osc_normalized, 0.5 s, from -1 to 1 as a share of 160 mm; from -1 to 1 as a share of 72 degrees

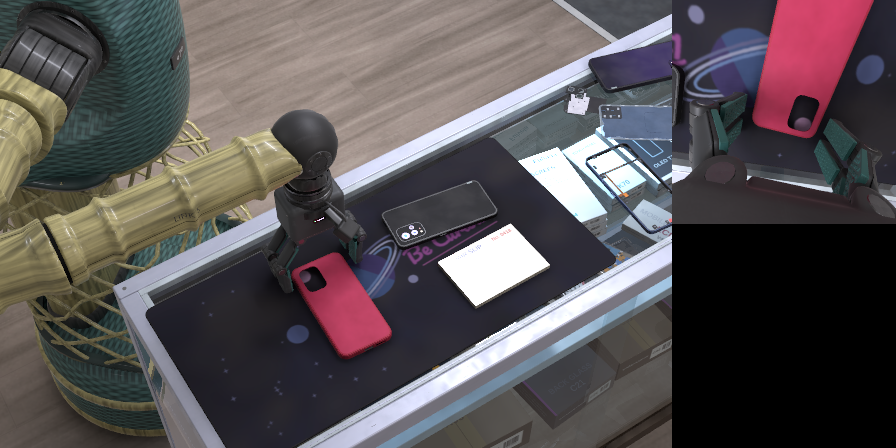R 557 -413 967, 1 -3 -100, -76 -65 1, 96. Camera 865 -1273 2146, -19 61 -77, 97 24 -6

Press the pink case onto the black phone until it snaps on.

[0.272, -0.304, 0.044, -0.169, -0.153, 0.008, -0.72]
